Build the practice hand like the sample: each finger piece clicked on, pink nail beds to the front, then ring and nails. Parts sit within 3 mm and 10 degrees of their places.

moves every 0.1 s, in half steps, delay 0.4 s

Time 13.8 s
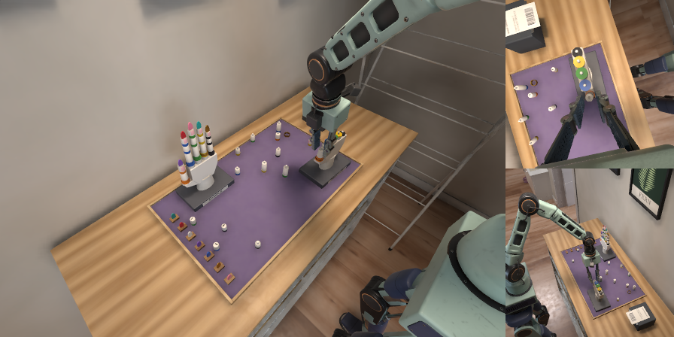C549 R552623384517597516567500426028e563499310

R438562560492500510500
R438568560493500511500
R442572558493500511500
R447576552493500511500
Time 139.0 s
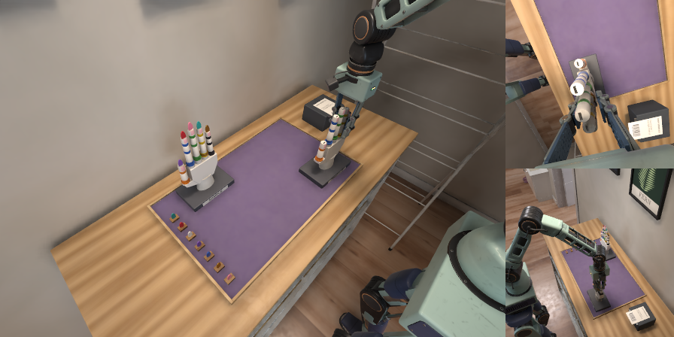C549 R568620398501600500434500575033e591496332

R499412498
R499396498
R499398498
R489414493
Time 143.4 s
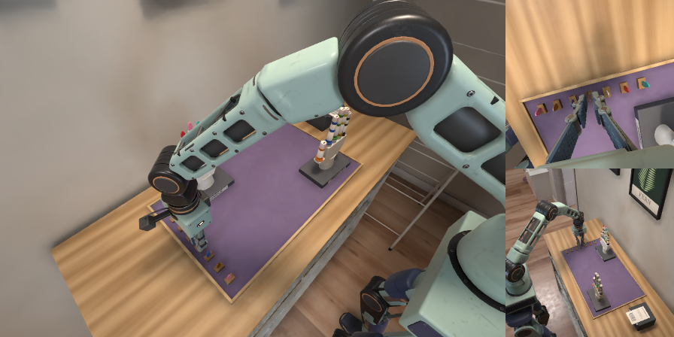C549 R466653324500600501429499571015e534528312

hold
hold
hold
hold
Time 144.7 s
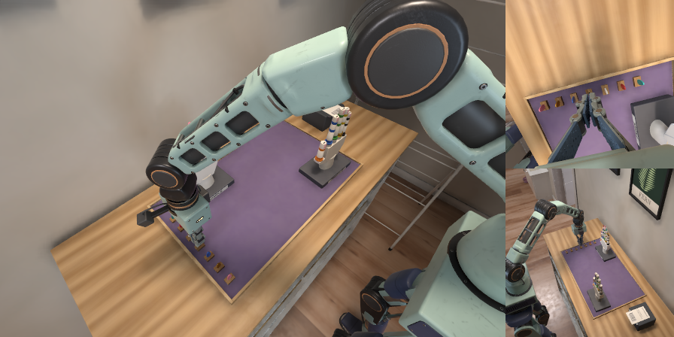C549 R467647324500600501429499571001e536525312

R583454557
R581458558499502498500
R582460560
R584462559
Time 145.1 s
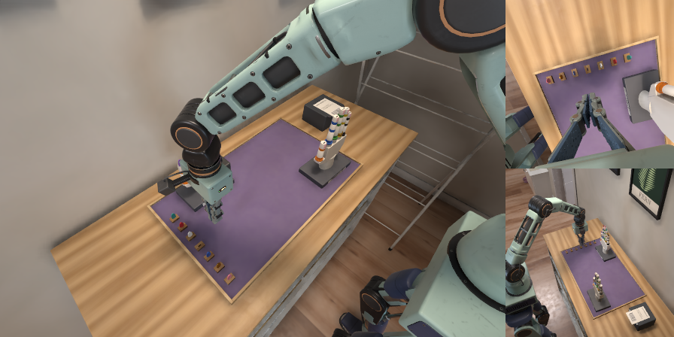C549 R481633334500600501430499571001e547512314

R584462559502502499500
R584462559
R581462558
R581464558499502498500
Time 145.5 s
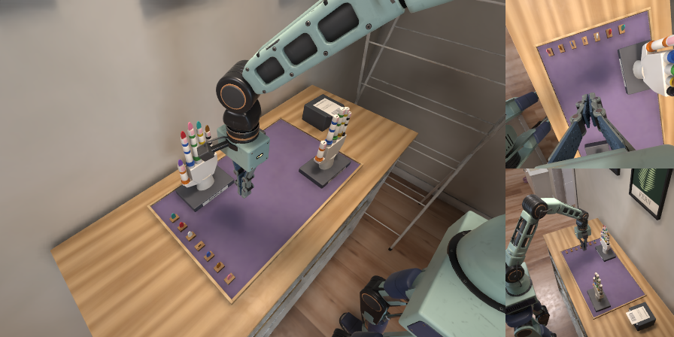C549 R499624347500600500431500572001e562502317

R584464559
R584464559
R584464559501502497500
R584468559
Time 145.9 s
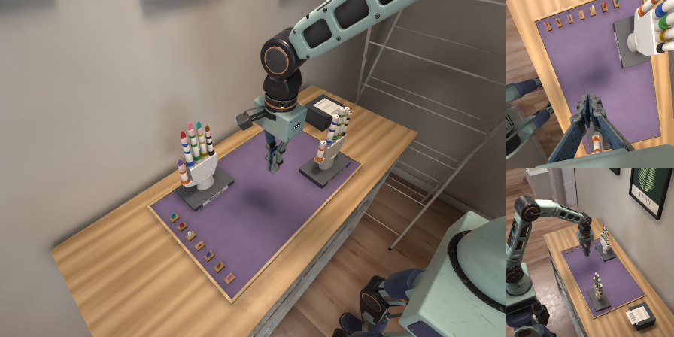C549 R517615359499600500431499573001e575495318

R584474559
R581488558500502500500
R571502550
R543518532
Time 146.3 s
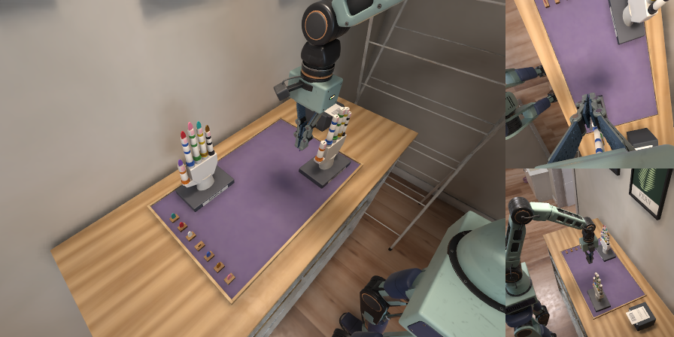C549 R536607372500600500433500574001e586491317

R518528514
R505520504
hold
hold
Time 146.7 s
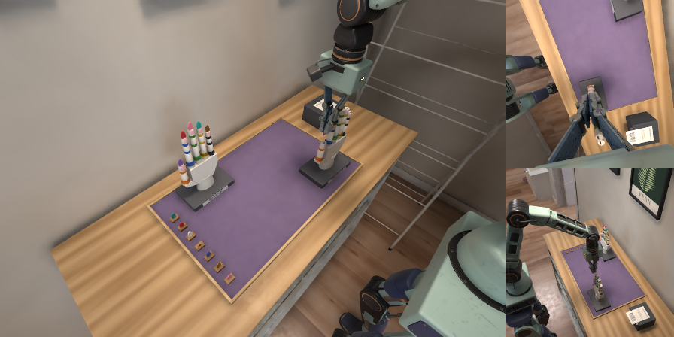C549 R553606383500600500433500575001e591491319

R500500500
hold
R500508500
R498522501
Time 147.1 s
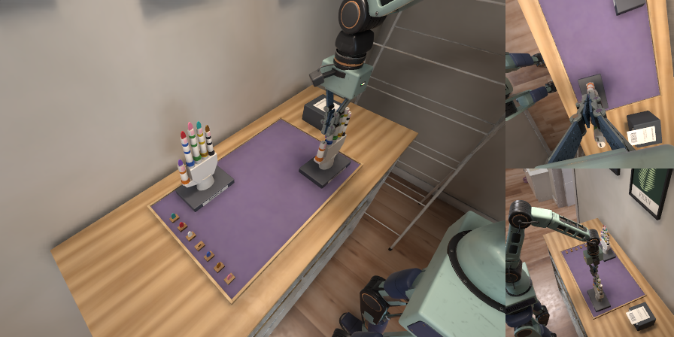C549 R554609384500600500433500574001e591491321

R498528501
R500520500
R499512498
R500510500
R500508500
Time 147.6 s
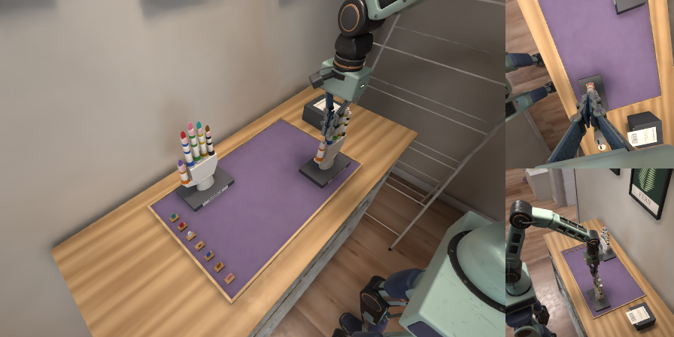C549 R554611384500600500433500574001e590492322

hold
R500500500
hold
hold
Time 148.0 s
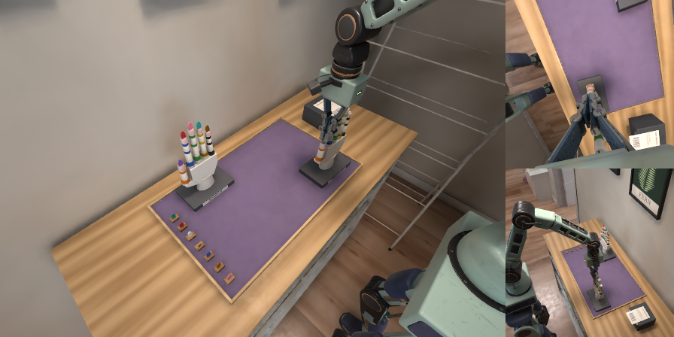C549 R554615384500600500433500574001e589493323

R500504500
R500508500
hold
R500502500500500500510
R500502500500500500509
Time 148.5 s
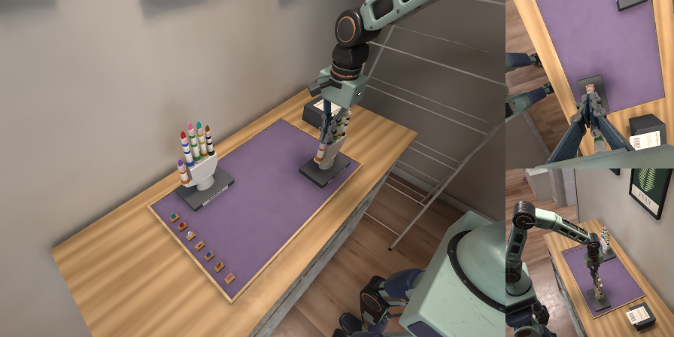C549 R554615384500600500433500574001e589493324

hold
hold
hold
hold
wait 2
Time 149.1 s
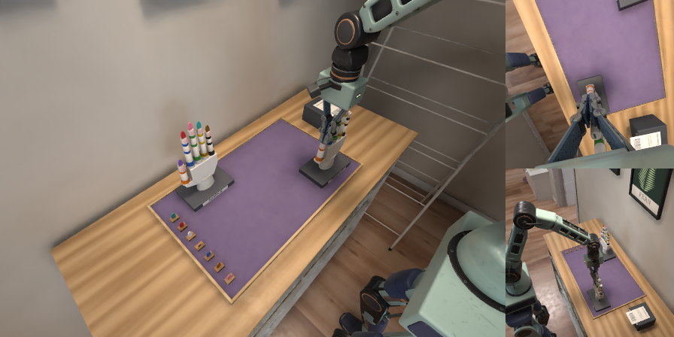C549 R554616384500600500433500574001e589493324

R500496500
R500480500
R497462499
R487452494
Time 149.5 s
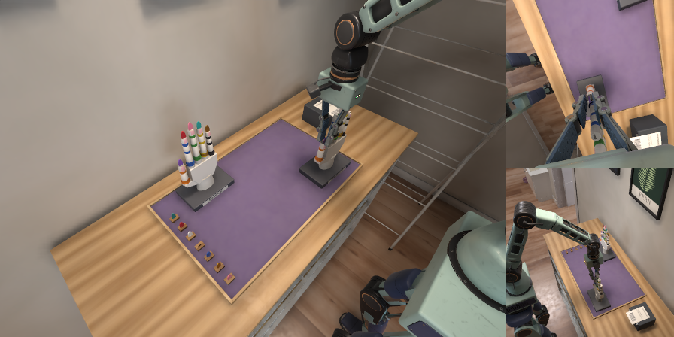C549 R554617384500600500433500574015e589493324

R473454486
R446478474
R423510463500498500500
R409528460
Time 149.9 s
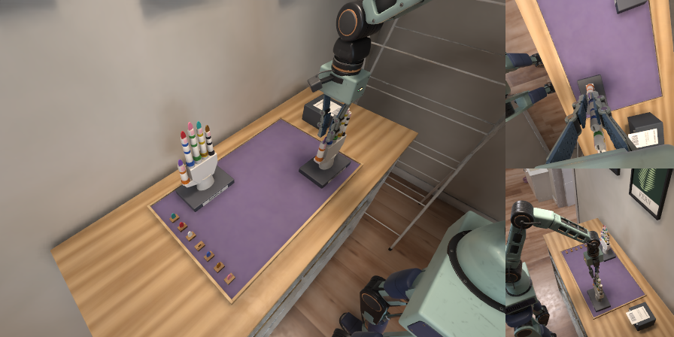C549 R553611384500600500433500575015e590492322

R409530460500498500500e450516507
R410532457
R409532456
R410532457
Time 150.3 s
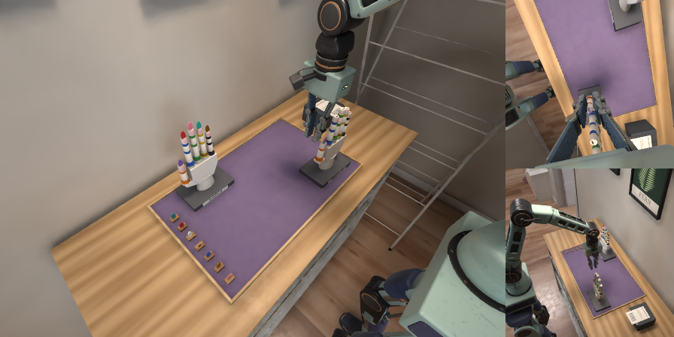C549 R540609378500600500433500574015e588492320

R408532458500498500500
R408534458
R410534457499498503500
R413532458499498503500
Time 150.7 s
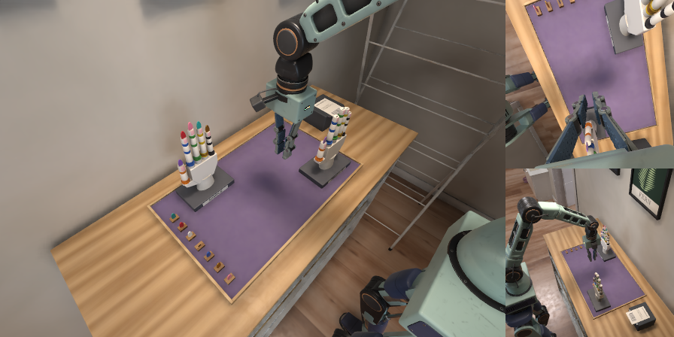C549 R520615369501600500432500574015e577496321

R410532457
R408532458501498502500
R411532459
R413534458
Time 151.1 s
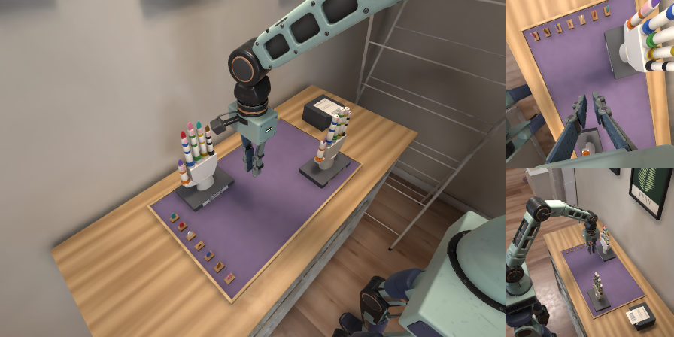C549 R500623360501600500431501573015e564503323

R411536459
R411536459501498502500
R413538458
R419544461
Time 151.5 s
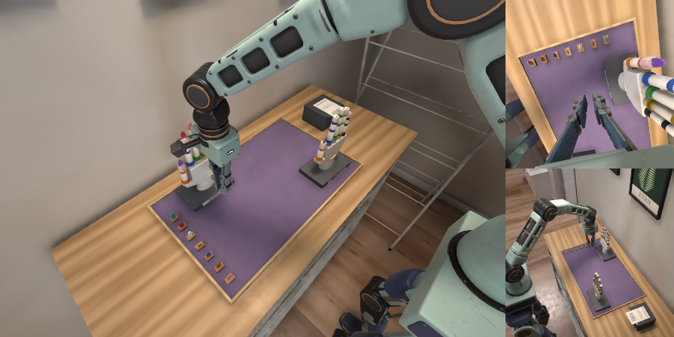C549 R480630351501600500430500572015e550513322

R429546469499498503500
R455542481
R481534493
R497518499
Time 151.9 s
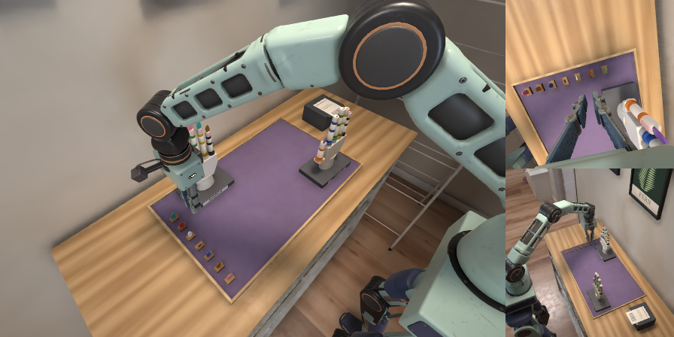C549 R460638342501600501430500571015e537527319

R500506500
R500500500500500500500
hold
hold
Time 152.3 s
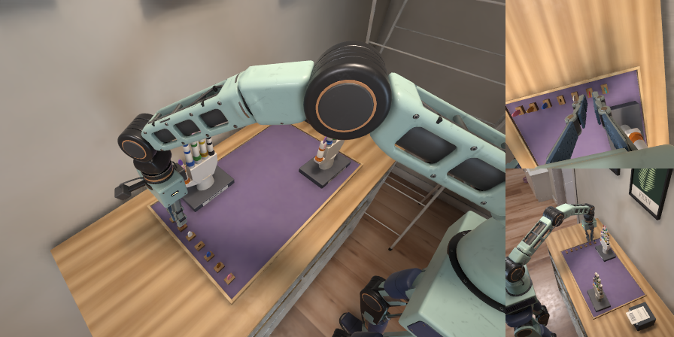C549 R452647338501600500429500571015e529540317

R501512502
R501524502
R500528500
R500522500
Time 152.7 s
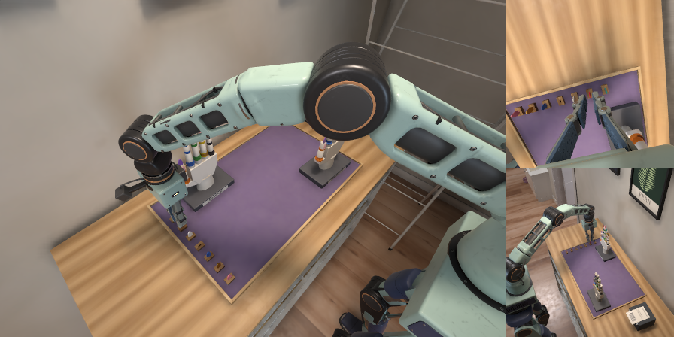C549 R452647338500600500429500571015e529540317

R500516500
R500510500
hold
hold
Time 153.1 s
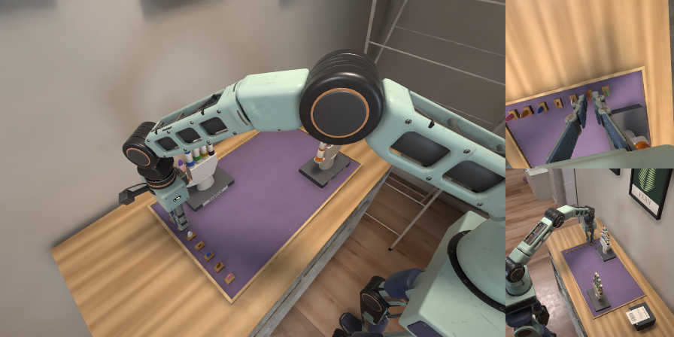C549 R452652338501600500429500571015e528543318

R500500500500500500485
hold
hold
hold
hold
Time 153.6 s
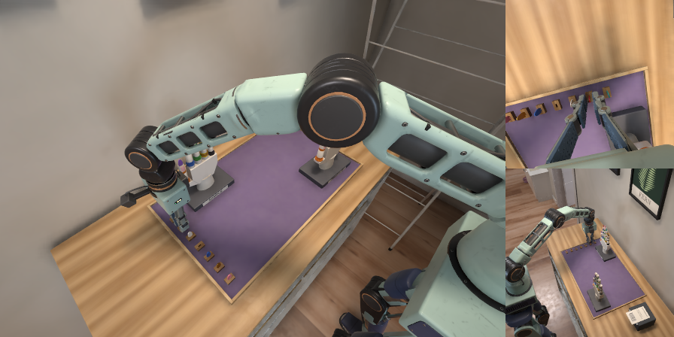C549 R452653338500600500429500571015e528544318

hold
hold
hold
R500480500
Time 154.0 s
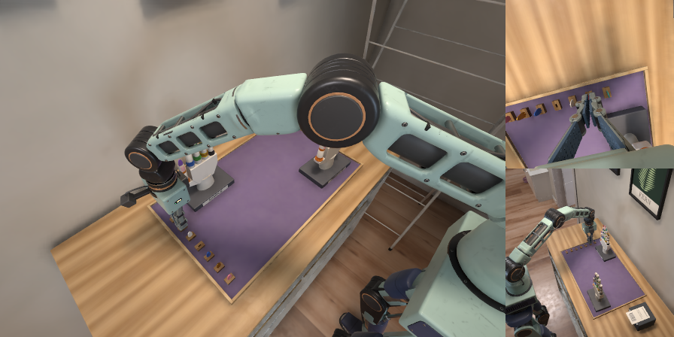C549 R452653338500600500429500571002e528544318

R503458501
R520436509
R539426518
R558426530500502500500e547420504
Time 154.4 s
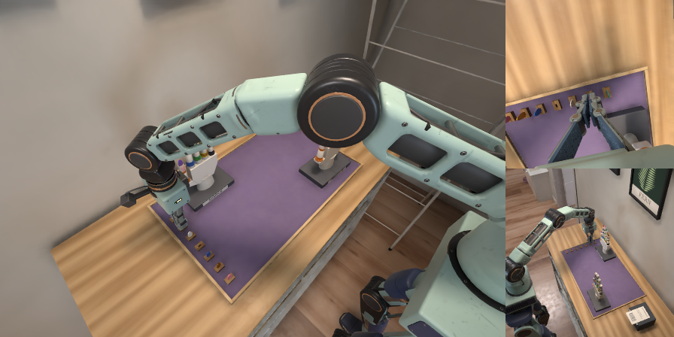C549 R452653338501600500429500571001e528544318

R572434536e553422505
R578442538
R582446541
R584450540499502498500
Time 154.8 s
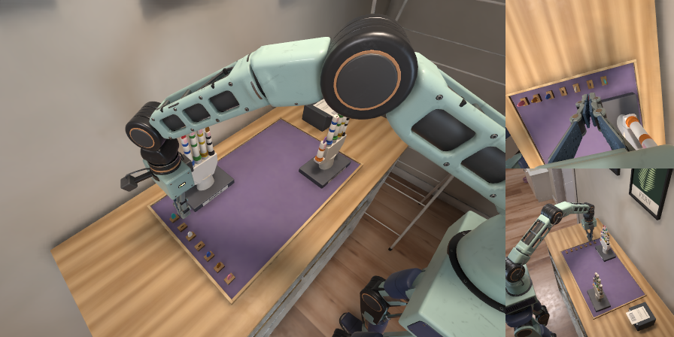C549 R458639341500600501429499571001e533533318

R584452540
R585452541
R585452541
R582454541501502497500
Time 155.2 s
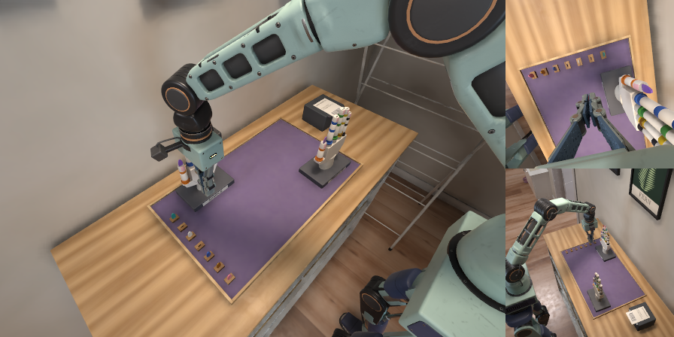C549 R475626349499600501430499571001e546516320

R582454541
R584454540499502498500
R585452541
R585454541499502498500
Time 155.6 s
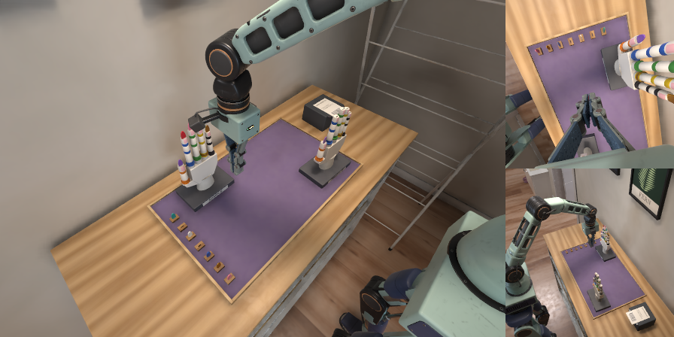C549 R494616358499600501431499572001e561504321

R586454543
R585454541
R583452543
R585454541501502497500
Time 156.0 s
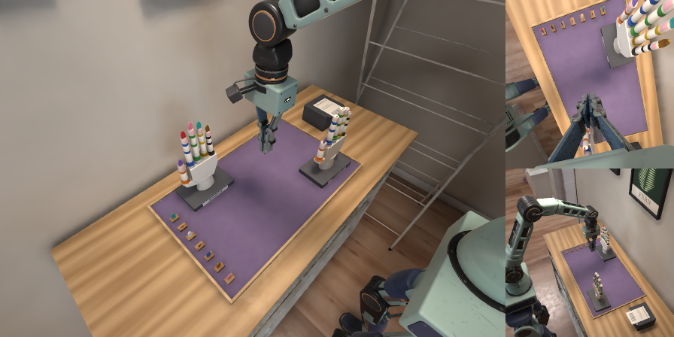C549 R513605367499600500432499573001e574496320

R585456541
R586460543
R586466543
R582480541500502500500
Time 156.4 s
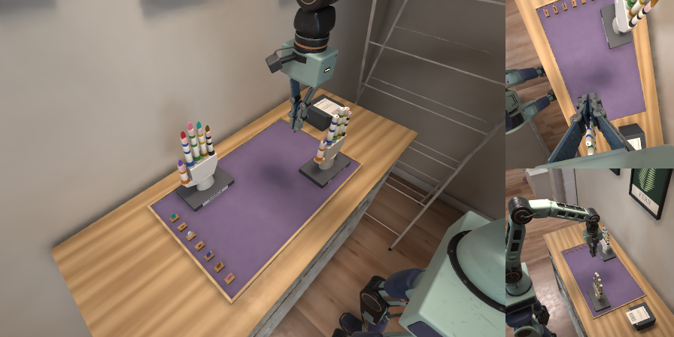C549 R532595376500600500432500573001e585491317

R571496534
R547512523
R519524512
R504520502
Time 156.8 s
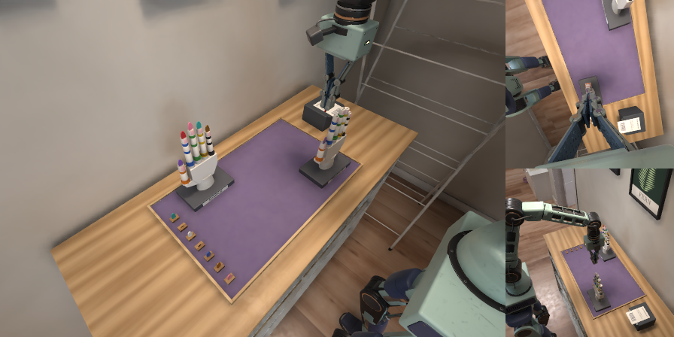C549 R551587385500600500433500574001e593489314

hold
hold
hold
R497514499
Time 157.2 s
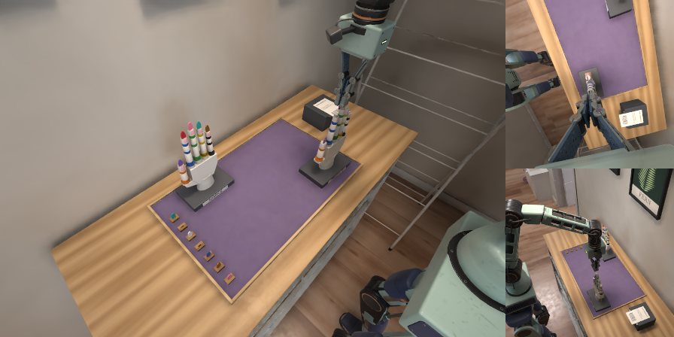C549 R559590389500600500433500574001e595489315

R497526499
R498524501
R500516500
R500512500
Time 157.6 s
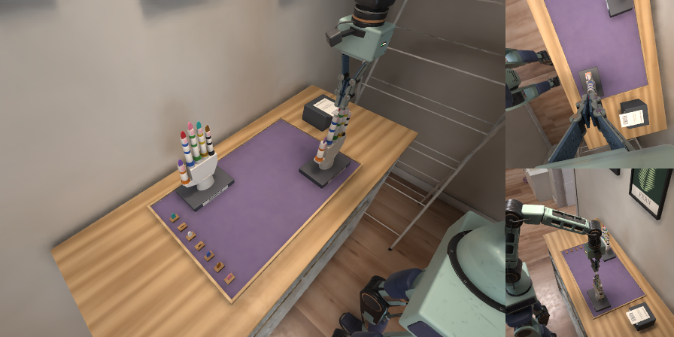C549 R559590389500600500433500575001e595489315

R500510500
R500506500
hold
hold
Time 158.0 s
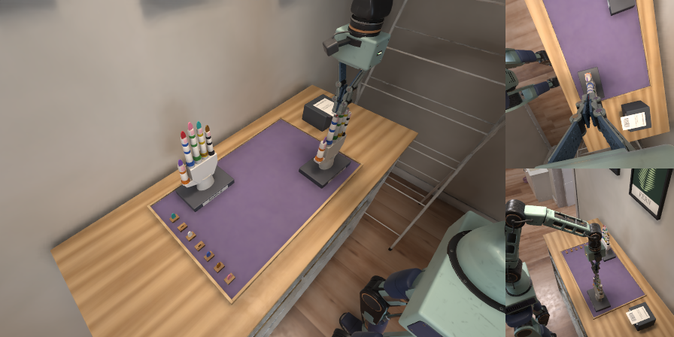C549 R559595389500600500433500574001e594489317

R500504500
R500508500
hold
R500502500500500500510
R500500500500500500509
